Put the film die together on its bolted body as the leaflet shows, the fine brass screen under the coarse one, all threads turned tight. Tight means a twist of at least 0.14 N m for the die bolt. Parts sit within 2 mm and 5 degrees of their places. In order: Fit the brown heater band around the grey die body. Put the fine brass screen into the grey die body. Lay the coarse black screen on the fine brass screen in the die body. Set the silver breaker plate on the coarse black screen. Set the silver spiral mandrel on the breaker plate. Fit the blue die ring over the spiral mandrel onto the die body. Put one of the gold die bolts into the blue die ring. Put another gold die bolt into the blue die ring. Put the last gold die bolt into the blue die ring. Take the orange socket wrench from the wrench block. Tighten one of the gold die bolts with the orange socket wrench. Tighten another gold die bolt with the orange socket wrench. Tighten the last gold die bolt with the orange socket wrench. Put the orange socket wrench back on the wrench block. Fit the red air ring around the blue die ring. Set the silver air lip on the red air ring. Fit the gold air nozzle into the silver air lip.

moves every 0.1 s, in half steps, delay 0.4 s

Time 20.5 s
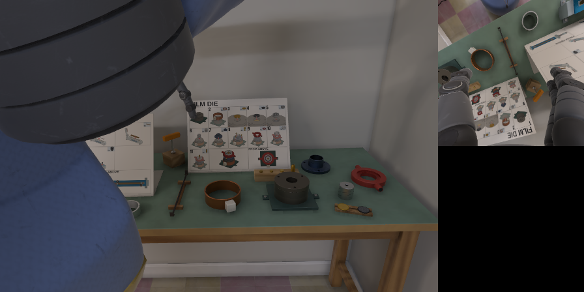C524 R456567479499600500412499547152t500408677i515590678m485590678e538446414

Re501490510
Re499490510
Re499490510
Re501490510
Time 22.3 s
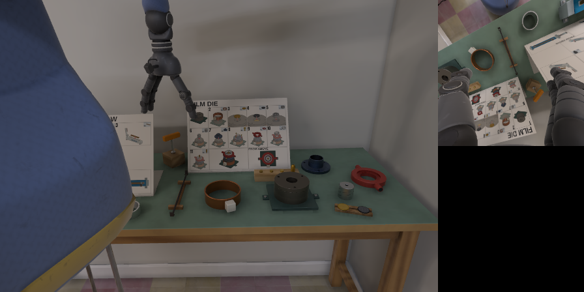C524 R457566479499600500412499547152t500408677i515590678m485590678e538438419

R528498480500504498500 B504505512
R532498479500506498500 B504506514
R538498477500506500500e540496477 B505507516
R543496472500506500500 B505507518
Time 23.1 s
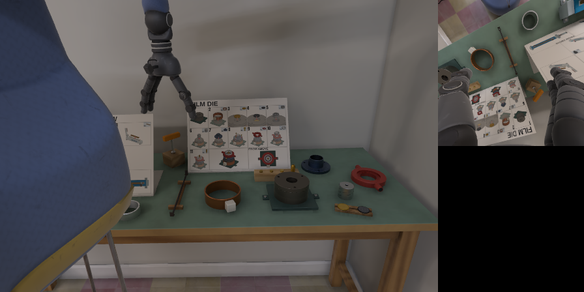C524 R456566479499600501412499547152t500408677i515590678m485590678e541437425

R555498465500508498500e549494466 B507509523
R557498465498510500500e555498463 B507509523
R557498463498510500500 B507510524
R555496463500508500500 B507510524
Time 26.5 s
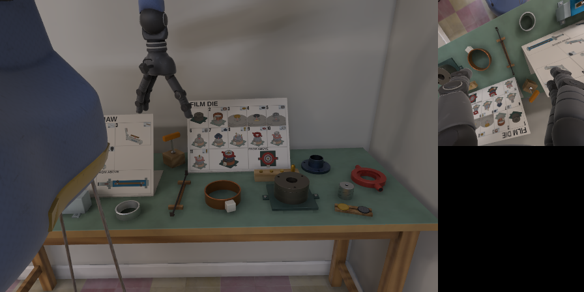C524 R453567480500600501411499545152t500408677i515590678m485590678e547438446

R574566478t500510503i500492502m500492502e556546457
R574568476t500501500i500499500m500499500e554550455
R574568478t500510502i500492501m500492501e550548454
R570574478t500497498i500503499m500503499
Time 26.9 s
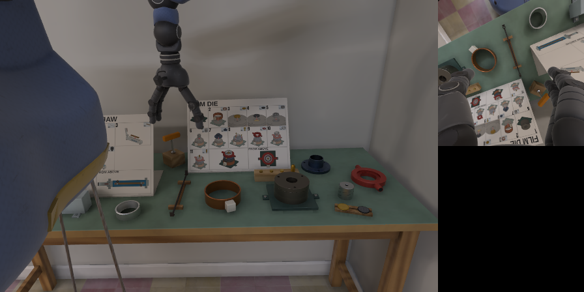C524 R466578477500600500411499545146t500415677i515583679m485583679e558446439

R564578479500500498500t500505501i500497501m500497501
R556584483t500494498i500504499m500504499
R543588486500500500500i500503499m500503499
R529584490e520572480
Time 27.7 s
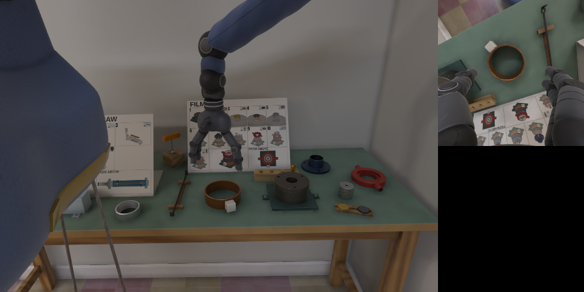C524 R495614469500600499411500545141t500417677i515581679m485581679e574470425

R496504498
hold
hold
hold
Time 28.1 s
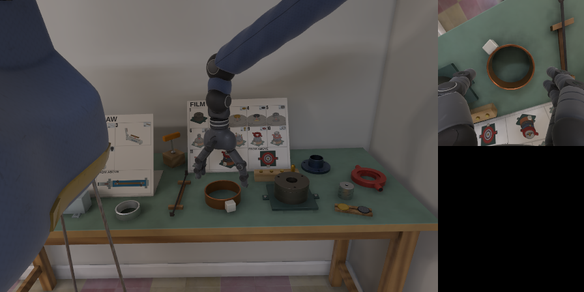C524 R497625469500600500411500545143t500416677i515582678m485582678e574477425

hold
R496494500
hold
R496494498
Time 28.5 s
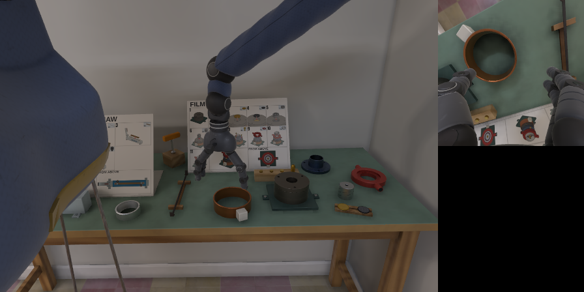C524 R497625469500600500411500545143t500416677i515582678m485582678e574477425

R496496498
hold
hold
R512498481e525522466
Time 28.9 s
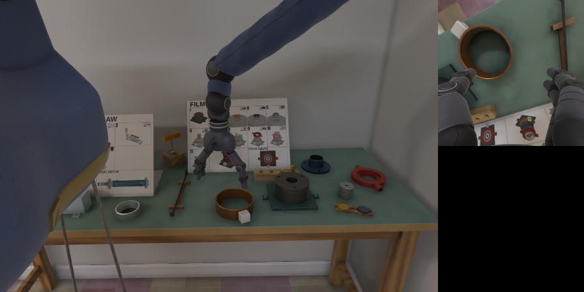C524 R496625469500600500411500545143t500416677i515582678m485582678e574477425

R526498460e541534439
R537498447e544524432
R539496445
R530496454
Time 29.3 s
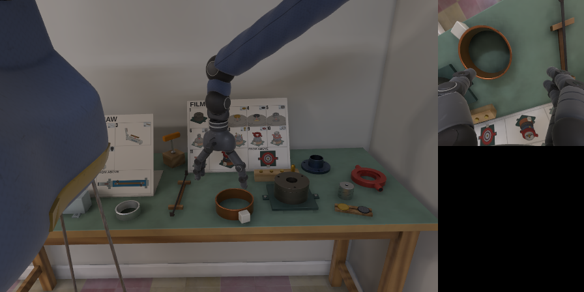C524 R497625468500600500411500545143t500416677i515582678m485582678e576478423

R519496470
R507498485
hold
hold
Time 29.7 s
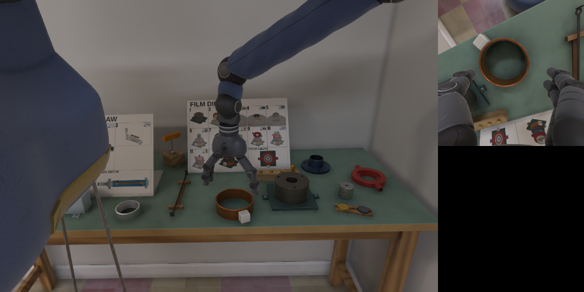C524 R506625457500600500411499545143t500416677i515582678m485582678e584481410

hold
hold
hold
R498516498
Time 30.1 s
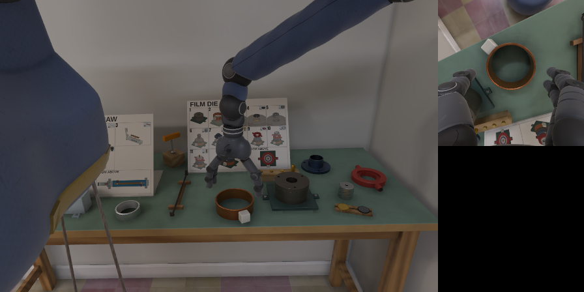C524 R507625456500600500411500545143t500416677i515582678m485582678e585481408

R498536500
R498546500
R498544500e489522513
R498536498e491518509
R498524498
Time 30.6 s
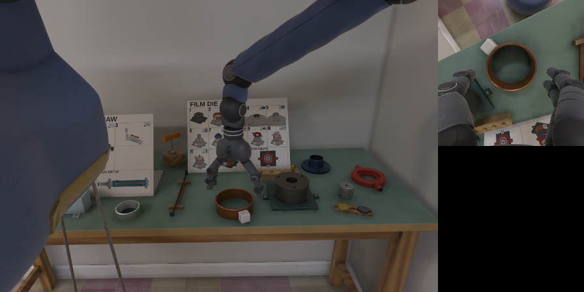C524 R507629455500600500411500545143t500416677i515582678m485582678e585484409

R498512496
hold
hold
hold
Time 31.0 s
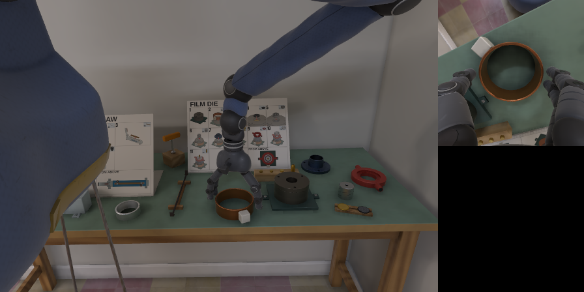C524 R507638456500600500411500545143t500416677i515582678m485582678e583488411

Rt500506500i500496500m500496500
hold
Ri500496500m500496500
Ri500496500m500496500
Rt500501500i500496500m500496500
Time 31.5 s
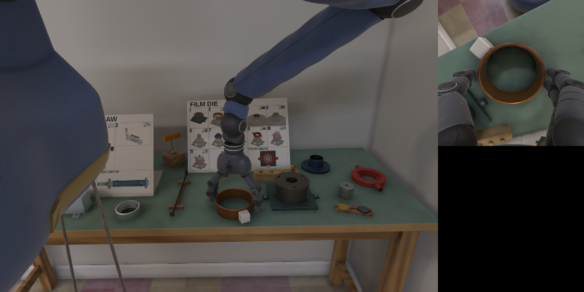C524 R507638455500600500411500545141t500418677i515581678m485581678e583488411

Rt500501500i500496500m500496500
Rt500503500i500496500m500496500
Ri500496500m500496500
Rt500503500i500496500m500496500
Rt500503500i500501500m500496500
Rt500503500i500501500m500496500
Rt500502500i500497500m500498500
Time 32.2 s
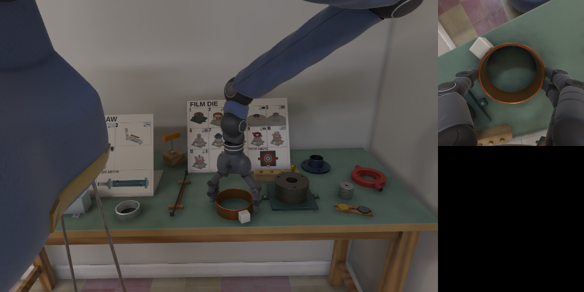C524 R507638456500600500411500545126t500424677i515573678m485573678e583488411

Rt500510501i500490501m500492501
Rt500518502i500484502m500485502
Rt500521502i500483502m500483502
Rt500522501i500482501m500482501
Ri500483501
Rt500522501
hold
R498484500
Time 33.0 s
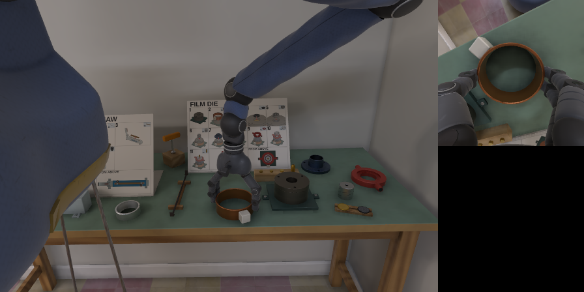C524 R507638456500600500411500545118t500428677i515570679m485568679e583488411

R498460500500504498500
R506434501500508498500
R522414504500514500500e523452464
R543412510500516500500
R567424518498518500500
R584444521498518500500
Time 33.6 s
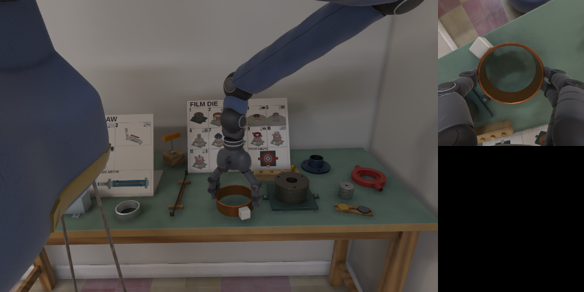C524 R508631456501600500412500548118t500428677i515569679m485568679e585485409

R596462524500518500500e523480440
R600478525500518498500e520486450
R602486527500520498500e516492457
R594496522498518498500e513498469
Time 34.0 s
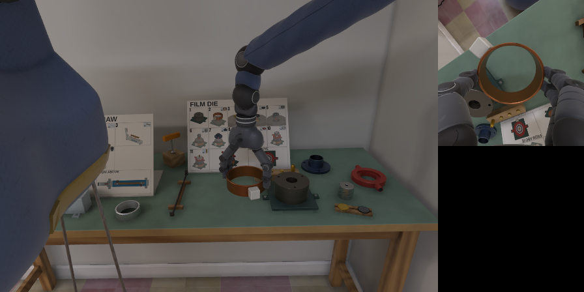C524 R522615460500600501419500559118t500428677i515569679m485568679e592476396

R583498519500514498500e508500479
R561504515500512498500
R539510509500508498500
R518510504500504498500
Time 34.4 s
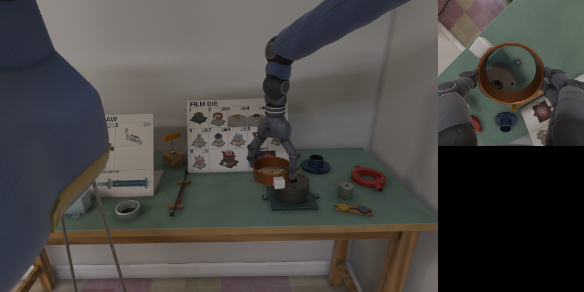C524 R545613466500600500428500570118t500428677i515569679m485568679e595473386

R504502500
hold
hold
hold
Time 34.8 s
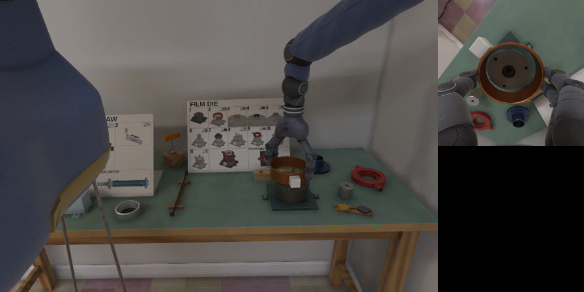C524 R555616468500600500433500574118t500428677i515569679m485568679e596474385

R500496498
R504498500
R506500501500502500500
R506502501
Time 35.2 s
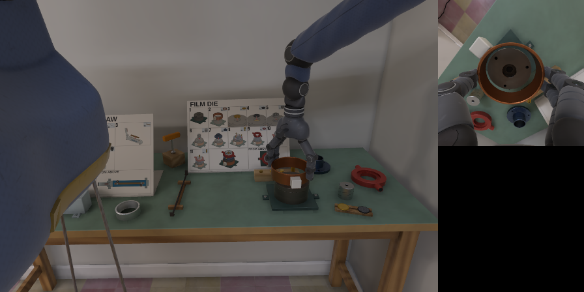C524 R555616468500600500433500574118t500428677i515569679m485568679e596474385

R504502500
R500502500
R496504498
R496506498
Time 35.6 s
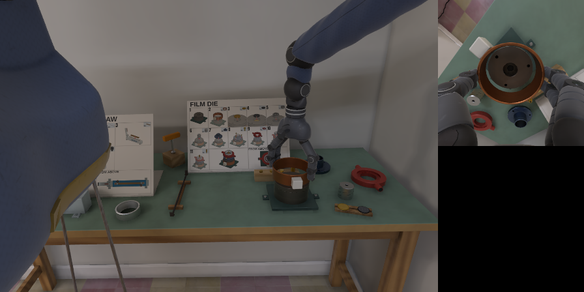C524 R556617469500600500434500575118t500428677i515569679m485568679e596475384

R498506498
R498506498
R498506498
R498506498
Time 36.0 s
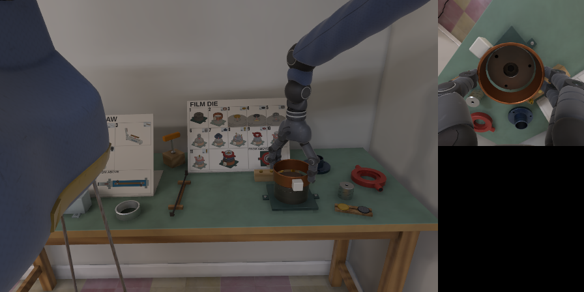C524 R556619469500600500434500575118t500428677i515569679m485568679e596476385

R498504498
R498504498
R496504500
R496506500
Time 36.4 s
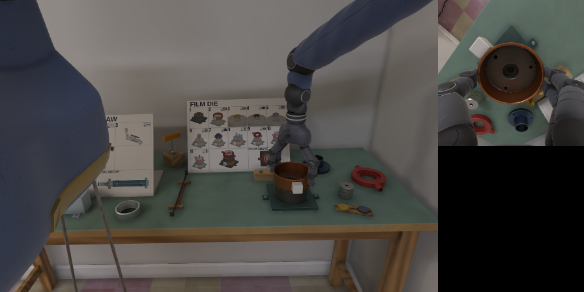C524 R557622469500600500434500575118t500428677i515569679m485568679e596477386

R498506498
R498506498
R498506498
R498506498e497502508
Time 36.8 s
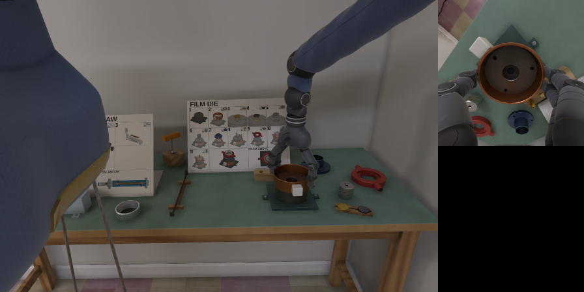C524 R557624469500600500434500575118t500428677i515569679m485568679e595478387

R498504498e497500508
R496504500
R496506500
R498506498
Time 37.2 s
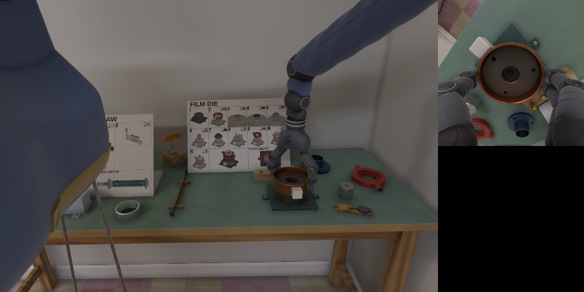C524 R557626469500600500434500575118t500428677i515569679m485568679e595479387

R498504498
R498504498
R498504498
R498506498
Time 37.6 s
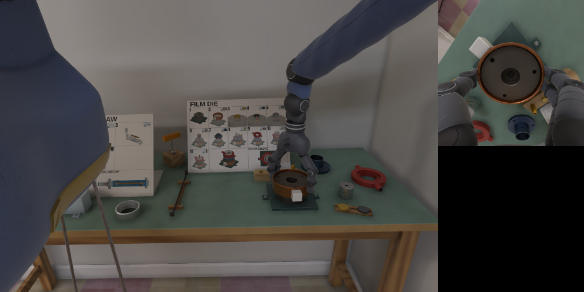C524 R557629469500600500434500575118t500428677i515569679m485568679e595479389

R496506498
R496506498
R498506500
R498506500
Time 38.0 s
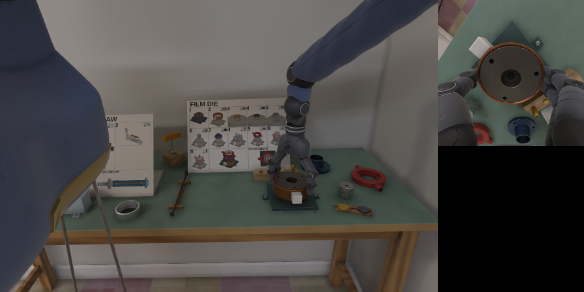C524 R557631469500600500434500575118t500428677i515569679m485568679e594480389

R498504498
R498504498
R498504498e498520502
R498506498e501524494
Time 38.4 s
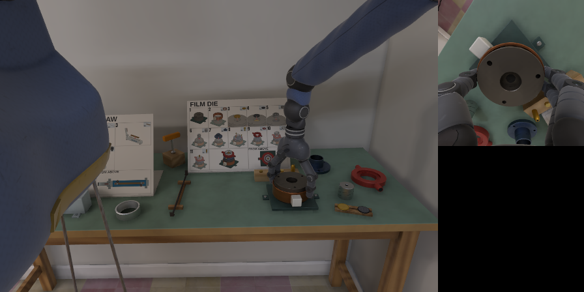C524 R557634469500600500434500575118t500428677i515569679m485568679e594482390

R498504498
R498494498
Re497496508
hold
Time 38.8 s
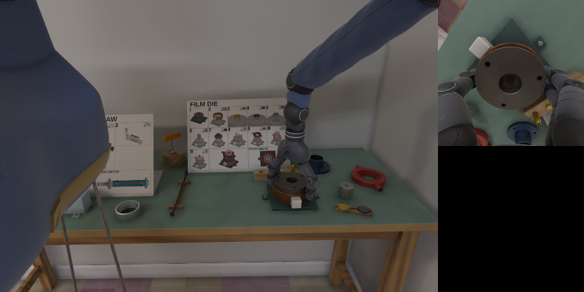C524 R557635469500600500434500575118t500428677i515569678m485568678e594484389

hold
hold
hold
R496498498t500514501i500490501m500490501
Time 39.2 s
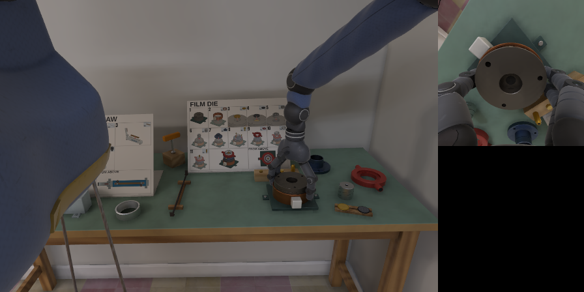C524 R557635469500600500434500575118t500428677i515569678m485568678e594484390

Rt500502500i500498500m500498500
Rt500499500i500501500m500501500
Rt500498500i500502500m500502500
Rt500497500i500503500m500503500
Rt500494500i500506500m500507500
Rt500493500i500508500m500508500
Rt500496500i500506500m500507500
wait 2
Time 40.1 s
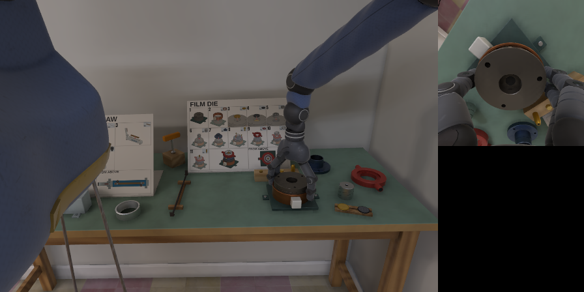C524 R557635469500600500434500575125t500424677i515573678m485571678e594484390

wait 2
R498488500
R498472500
R498456498
R498448496
